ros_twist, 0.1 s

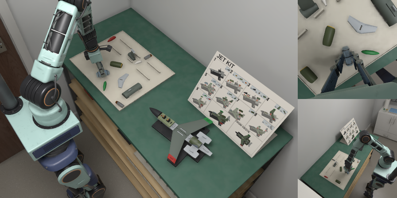R 398 239 31, 13 -5 -99, -36 -93 0, 30. Base. Camera -74 -754 1203, 38 47 -80, 78 -62 0

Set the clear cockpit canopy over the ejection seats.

twist: {linear: {x: 0.000, y: 0.000, z: 0.030}, angular: {x: 0.00, y: 0.00, z: 0.00}}
gripper: {position: 0.027}
cmd_vel: {linear: {x: 0.000, y: 0.000}, angular: {z: 0.00}}
